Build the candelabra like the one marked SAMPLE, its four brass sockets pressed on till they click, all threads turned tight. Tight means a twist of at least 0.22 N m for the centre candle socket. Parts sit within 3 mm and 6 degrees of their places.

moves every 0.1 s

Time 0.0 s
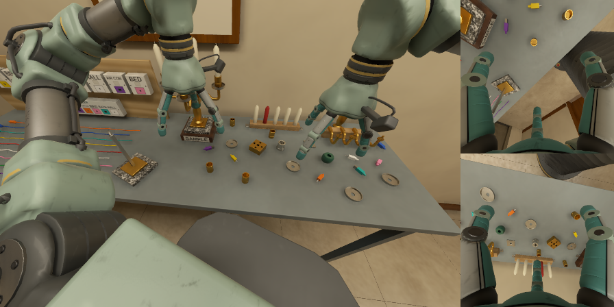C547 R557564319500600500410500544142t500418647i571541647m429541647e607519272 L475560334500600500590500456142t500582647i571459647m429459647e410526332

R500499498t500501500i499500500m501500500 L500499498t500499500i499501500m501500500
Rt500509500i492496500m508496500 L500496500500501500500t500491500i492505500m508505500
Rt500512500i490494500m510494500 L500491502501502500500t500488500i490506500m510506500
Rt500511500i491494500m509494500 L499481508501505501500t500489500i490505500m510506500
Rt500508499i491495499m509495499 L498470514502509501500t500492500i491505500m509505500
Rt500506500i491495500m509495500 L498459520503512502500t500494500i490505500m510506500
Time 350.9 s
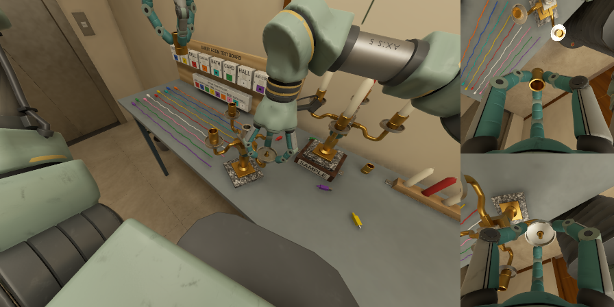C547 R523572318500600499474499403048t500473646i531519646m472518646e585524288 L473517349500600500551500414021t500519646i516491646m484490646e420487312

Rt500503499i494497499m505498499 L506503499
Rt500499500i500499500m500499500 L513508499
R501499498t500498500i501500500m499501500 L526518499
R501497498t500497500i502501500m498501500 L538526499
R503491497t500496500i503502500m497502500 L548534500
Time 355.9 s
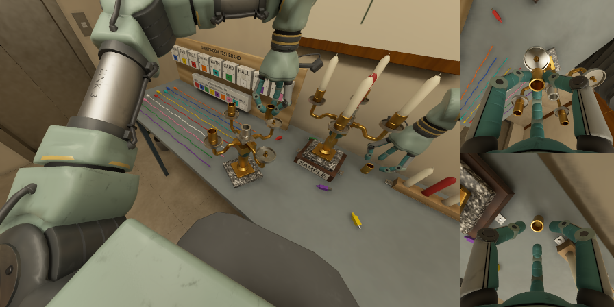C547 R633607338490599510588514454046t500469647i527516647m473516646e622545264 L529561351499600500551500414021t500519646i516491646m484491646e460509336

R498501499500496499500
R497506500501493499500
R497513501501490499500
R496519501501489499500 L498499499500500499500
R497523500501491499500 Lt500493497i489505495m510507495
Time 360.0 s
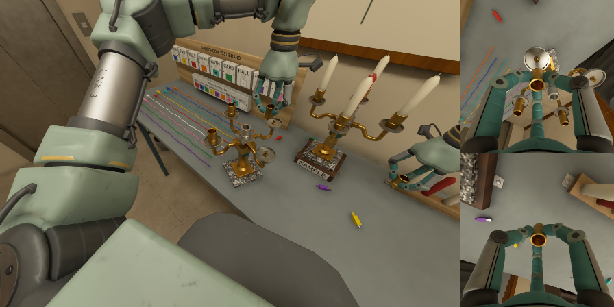C547 R625596312497600503568504427020t500485646i517510646m483510646e634537240 L529561351500600500551500414021t500519646i516491646m484491647e460509336

R499498499
hold
L501499499
L505500499500500501500
L510501500500500502500i490507495
L514501500500500503500
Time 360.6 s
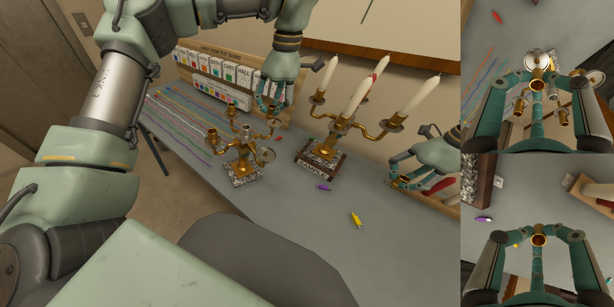C547 R625596312497600503568504427020t500485646i517510646m482510646e634537240 L531561351499600500551500414021t500519646i516491646m484491647e462509336

L513502500
Rt500513494i481493490m520490489 L510503500500500502500
L505505500
L501506499
L499507499
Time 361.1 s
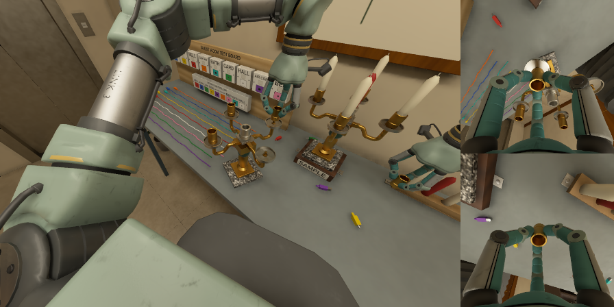C547 R625596312497600503568504427020t500485646i516511646m482510646e634537240 L535563351496600500551502414021t500519646i516491646m484491647e468510335

L498508499
L498507499
L498505499
Rm520491489
L498503500
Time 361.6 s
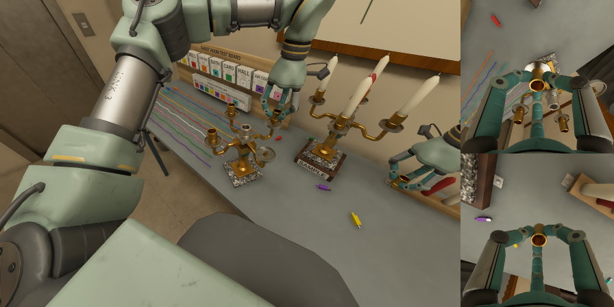C547 R625596312497600503568504427020t500485646i516511646m482510646e634537240 L535565351497600500551502414021t500519646i516491646m484491646e467511336

L498503500499500500500
hold
hold
hold
Lt500483492i478512487m522512487
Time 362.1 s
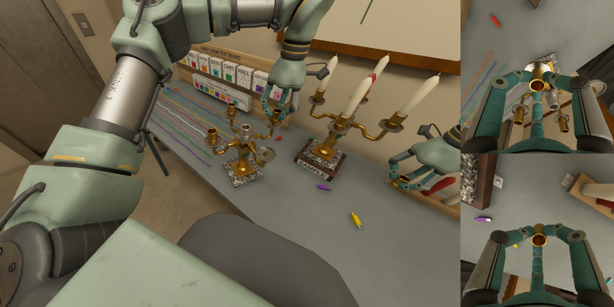C547 R625596312497600503568504427020t500486646i516511646m483511646e634537240 L535565351497600499551501414021t500519646i516492646m484491646e467511336

Lt500471482i465520470m535520470
Lt500464474i458524457m542524457
Ri480492490m521491489 Li458523458m542524458
Lt500464474i458523457m542524457
L498503500t500464474i457524456
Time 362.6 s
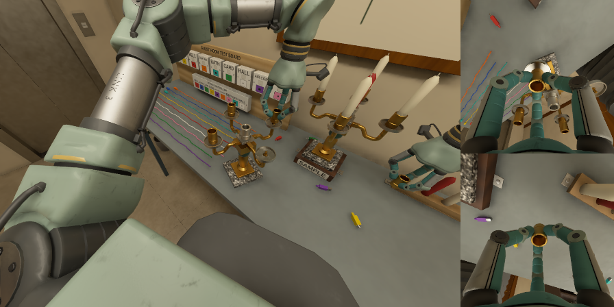C547 R625596312497600503568504427020t500486646i517511646m483511646e634537240 L535565351497600499551501414019t500517644i515492645m485491645e467511336

L498505500i457524455m542525456
L498509499
L498512499
L498513499
L498515500
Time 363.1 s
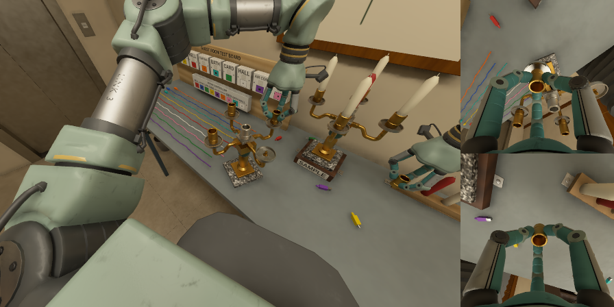C547 R625596312497600503568504427020t500486646i517511646m483511646e634537240 L535567352497600500551501414018t500517644i515491645m485491645e467512337

L498515500
L498513500
Rt500511494i480493489 L497506500
L497503500
L498498500
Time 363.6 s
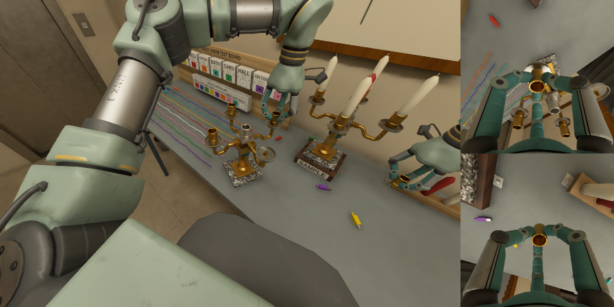C547 R625596312497600503568504427020t500486646i517511646m483511646e634537241 L535568352497600499551501414019t500517644i515491645m485491645e467513338

L498496499
L498494499
hold
L499495499
Rt500511495m521491488
hold
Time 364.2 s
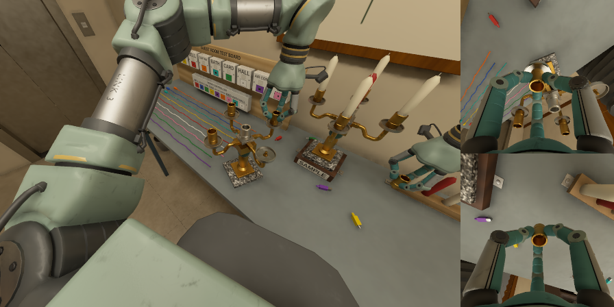C547 R625596312497600503568504427020t500486646i517511646m483511646e634537240 L535567351496600499551501414019t500517644i515491645m485491645e467512336

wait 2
L499497499
hold
L499498498
L500498497
L500498496
L500498496
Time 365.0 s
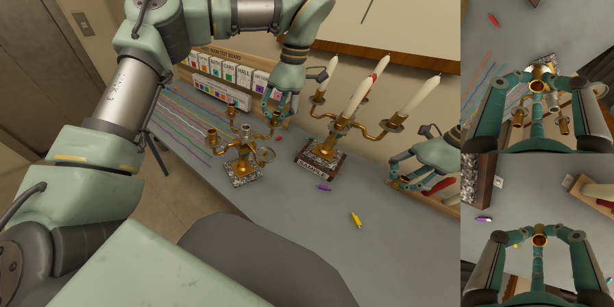C547 R625596312497600503568504427021t500486646i517511646m483512646e634537240 L535567351497600499551501414019t500517644i515491645m485491645e468512336

hold
hold
R496491497 Lt500472482i465521470m536521469
R492482494 Lt500490495i486508492m514508492
R485466490 Lt500501500i500500501m500500501
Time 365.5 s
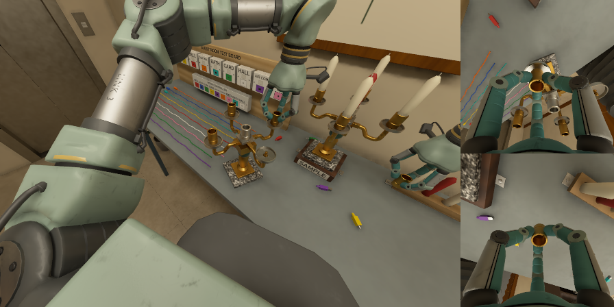C547 R624593311497600503568504427021t500486646i517511646m483512646e634536239 L535567350497600499551501414020t500518645i516491645m484490646e468512336

R479452485t500510495m522492488 Lt500502500i501499500m499499500
R474441482 L499497497t500503500i502499500m498499500
R472435480 L498494498t500503500i502500499m498500499
R470433480500500500500 L497486502t500502500m499500499
R470432480 L494476509
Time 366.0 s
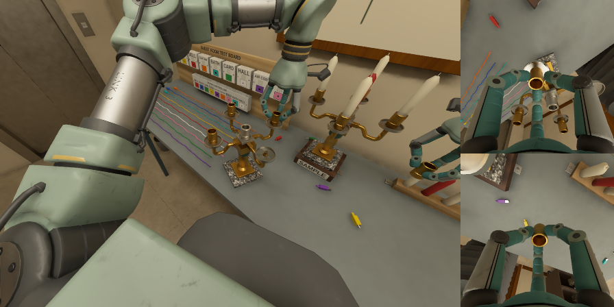C547 R614570305497600504568504427021t500486646i517511646m483512646e632524235 L535564351497600499551501414027t500521645i519489646m481489646e468511336

R469432480i479494490 L489468521
R469432480 L483463533t500501500i502499500m498499500
R466436481500500500500 L479463543t500503502i503498501m497499501
R460443483 L477465547
R451458487 L480472540t500503502m498499501
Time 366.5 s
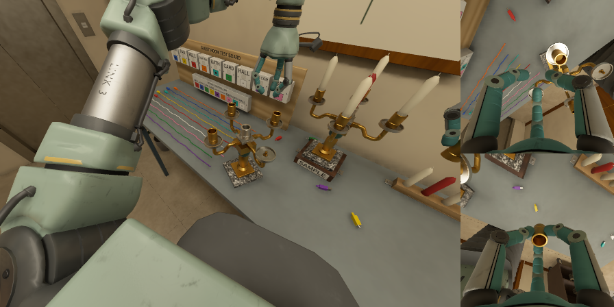C547 R601546298497600504568505427021t500486646i517512646m483512646e627509232 L529551365497600498551500414033t500524646i521488646m479488646e469505332

R441473491500500500500 L484479530
R432486494e485492527 L490487517i501499500
R427493497 Lt500501500m499500500
R425499499
R425504502
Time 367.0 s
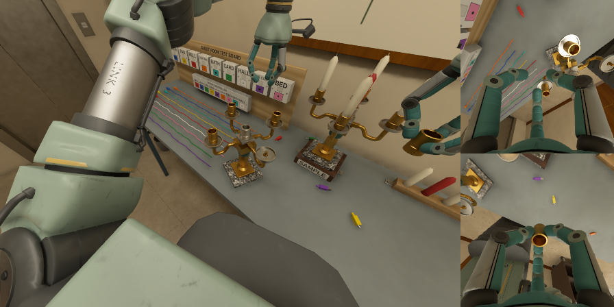C547 R575541296498600504568504427021t500486646i517512646m483512646e620504242 L526547371497600499551501414035t500526647i522487646m478487647e472503331

R426510507t500509496
R428517511501500501500
R431522516
R432526519
R433528520
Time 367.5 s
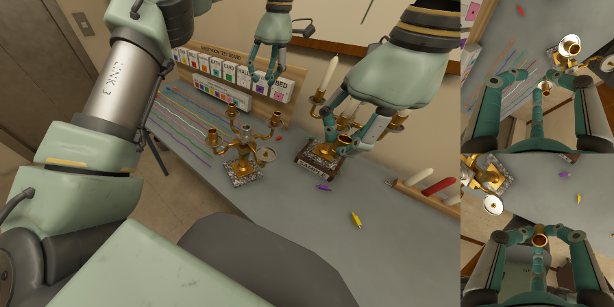C547 R547549302498600504568505427021t500486646i517512646m483512646e608506261 L526547371497600499551501414036t500526647i522487646m478487647e472503331

R433528520
R435527520
R439526519
R451521515 L499499498
R464515510
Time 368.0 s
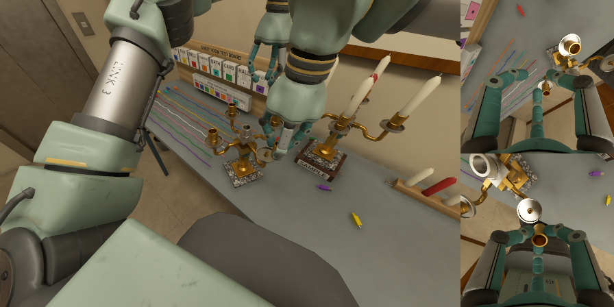C547 R524560310498600504568505427021t500486646i517512646m483512646e590510279 L526547371497600499551501414036t500526647i522487646m478487647e473503330

R479508505
hold
hold
R500499499
hold
hold
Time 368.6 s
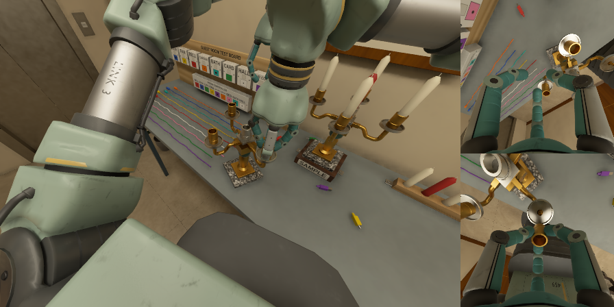C547 R520561311497600505568505427021t500486646i517512646m483512646e586512282 L526547371497600499551501414036t500526647i522487646m478487647e472503330

hold
hold
R502499498 L501499497
hold
hold
hold
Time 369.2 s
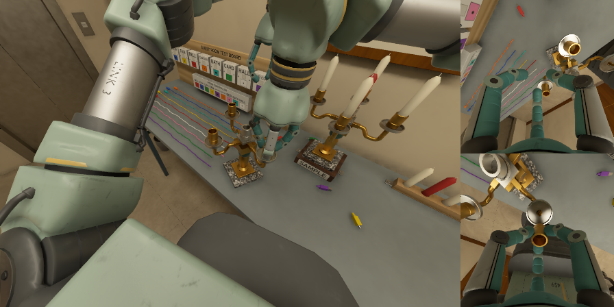C547 R521561311497600505568505427021t500486646i517512646m483512646e586512282 L526547371497600499551501414036t500526647i522487646m478487647e473503330

Rt500508496i479494489m522491487
hold
hold
R501499502
R502499505501500499500
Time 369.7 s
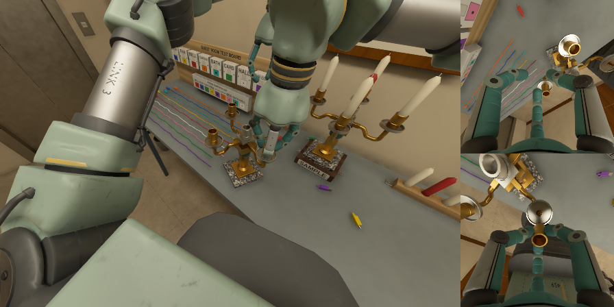C547 R521561311497600505568505427021t500486646i517512646m483512646e586512282 L526547371497600499551501414036t500526647i522487646m478487647e473503330

R503500511501500498500
R503500515
R503502514500500498500
R503503512500500498500
R502504506
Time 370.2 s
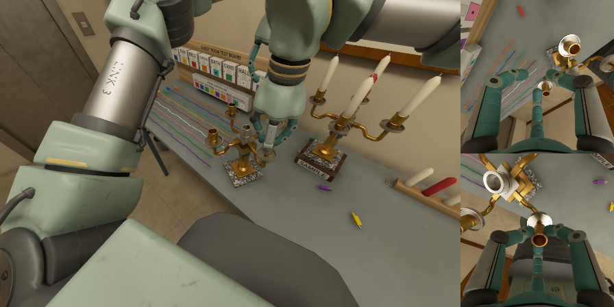C547 R522563317500600505568504427021t500486646i517512646m483512646e584511283 L526547371497600499551501414036t500526647i522487646m478487647e473503330

R501506502
R500507499
R500508499
R500507499
R501506499
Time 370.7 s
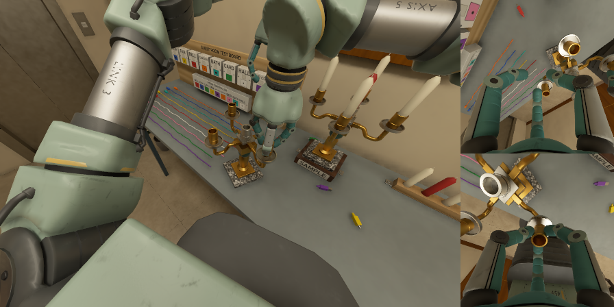C547 R522565318500600505568504427021t500486646i517512646m483512646e584513284 L526547371497600499551501414036t500526647i522487646m478487647e473503330

hold
hold
hold
R500501498t500511495i473490485m528488483
Rt500520489i464484474m537482471
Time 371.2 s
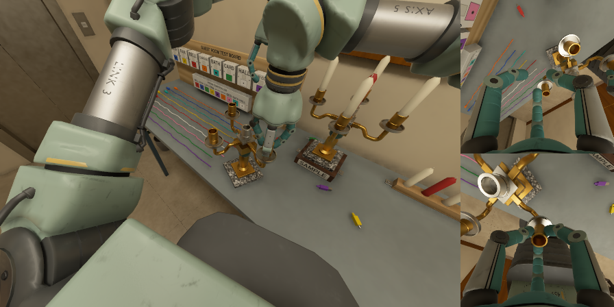C547 R522566318500600505568504427020t500486646i517512646m483512645e584513284 L526547371497600499551501414036t500526647i522487646m478487647e473503331

Rt500523486i462482470m539481467
R500502498
R500504498t500521487i463483471m537483471
R500506499i463484472
R500509499t500522487i462484471m538482470
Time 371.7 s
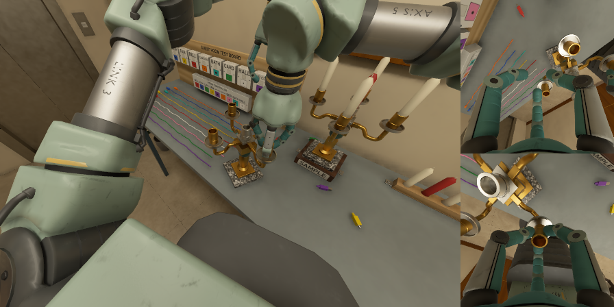C547 R522566318500600505568504427019t500487645i516511645m484512645e584514284 L526547371497600499551501414036t500526647i522487646m478487647e473503331

R500512499t500523486i461483469m539481468
R500514499m539480468
R500514500i461484470
R500511500
R500509500t500528480i464478470m536477470
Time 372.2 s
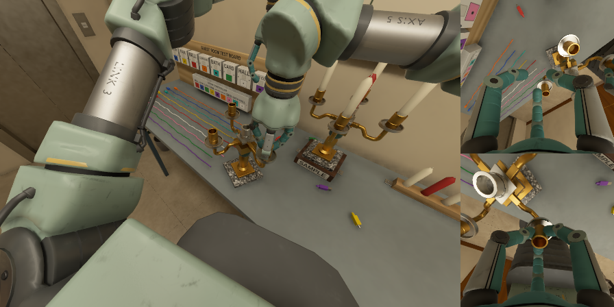C547 R522568318500600506568504427019t500487645i516511645m483512645e585515285 L526547371497600499551501414036t500526647i522487646m478487647e473504331

R500506500
R500502500t500528480m537476469e501506502
R500497499t500528480i462480468m538476467
R501495499t500529479i460480465m539475465
R501495498
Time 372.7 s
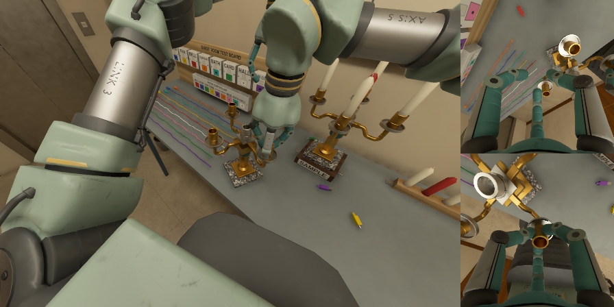C547 R522568318500600505568503427018t500488644i517507645m483512645e585515284 L526547371497600499551501414036t500526647i522487646m478487647e473503330

R500495498
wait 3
R500497498i460482466
hold
R499498498
R499499497
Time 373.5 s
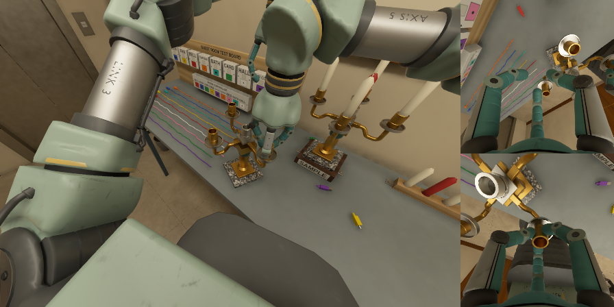C547 R522567317500600505568504427018t500489644i517507645m483512645e584515284 L526547371497600499551501414036t500526647i522487646m478487647e473503330

R498499497
R497499496
Rt500528480i460483467
R497498497
hold
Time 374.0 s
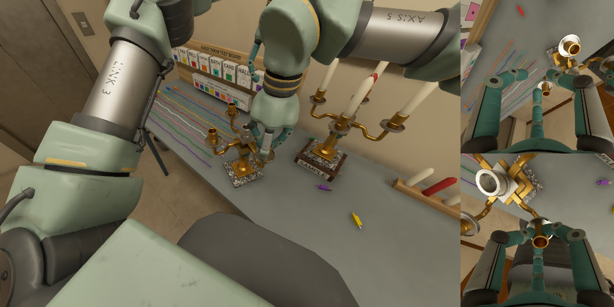C547 R521567317500600505568504427018t500489644i517507645m483512645e584515284 L526547371497600499551501414036t500526647i522487646m478487647e473503330

R499498498
hold
Ri459484467
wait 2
R500499498t500515491i477490486m523485486
Rt500499500i500499500m501500500
Rt500498500i501500500m499500500
Rt500498500i502501500m498501500
Rt500497500i502502500m497501500
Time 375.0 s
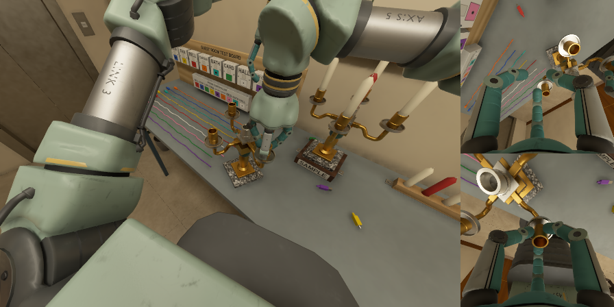C547 R521567317500600505568504427023t500486644i520508646m481513646e584515285 L526547371497600499551501414036t500526647i522487646m478487647e473503330

Rt500492501i503503500m496502500
Rt500490501i504504500m495501500
Rt500492502i502503501m498500501
Ri500502501m500498500
Rt500498501
hold
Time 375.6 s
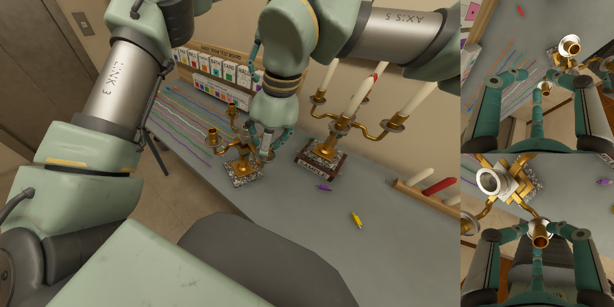C547 R521567317500600505568503427035t500474647i522513646m478513646e584515285 L526547371497600499551501414036t500526647i522487646m478487647e473503330

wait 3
R500494498
R500487498
R504478497500501500500t500501500
R511470494500503500500
R523470489501505500500
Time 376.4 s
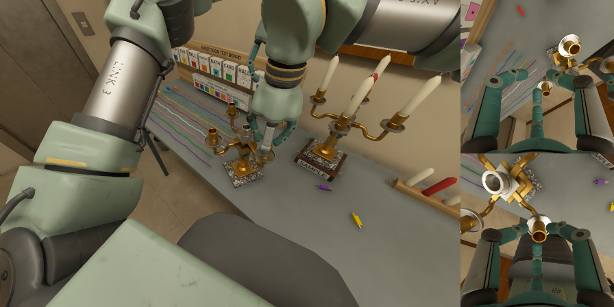C547 R522562316500600505567503426035t500475647i522513646m478513646e584511283 L526547371497600499551501414036t500526647i522487646m478487647e473503330

R538476482501508500500
R552485477501509500500
R562492474500510500500
R567496472500510499500
R568498471500510499500
